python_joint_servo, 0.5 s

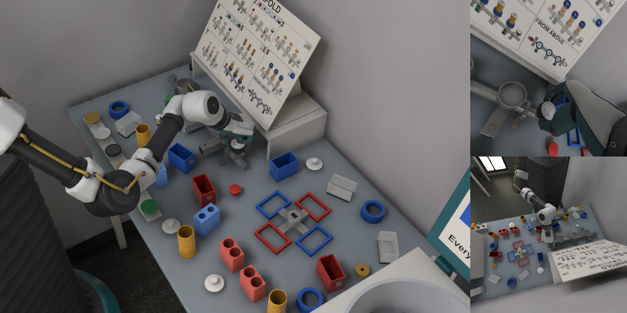R joints 8 39 86 14 -67 46, 460 -545 94, 0 1 -100, 71 -70 -1, 36, tips 16 22 124, 25 72 126, 6 75 126, -9 40 60, -21 39 54. Torso joints 424. Base. Camera -515 -887 1186, 63 23 -74, 34 -94 0
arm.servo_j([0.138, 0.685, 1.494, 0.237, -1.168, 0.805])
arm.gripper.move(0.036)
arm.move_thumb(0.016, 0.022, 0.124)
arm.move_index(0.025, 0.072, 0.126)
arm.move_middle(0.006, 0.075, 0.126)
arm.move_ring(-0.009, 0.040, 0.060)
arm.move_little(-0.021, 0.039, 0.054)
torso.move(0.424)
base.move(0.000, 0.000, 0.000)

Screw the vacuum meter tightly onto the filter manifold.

arm.servo_j([0.542, 0.422, 1.030, -0.286, -1.659, 1.630])
arm.gripper.move(0.022)
arm.move_thumb(0.015, 0.037, 0.121)
arm.move_index(0.023, 0.061, 0.123)
arm.move_middle(0.006, 0.063, 0.123)
arm.move_ring(-0.010, 0.041, 0.057)
arm.move_little(-0.021, 0.041, 0.051)
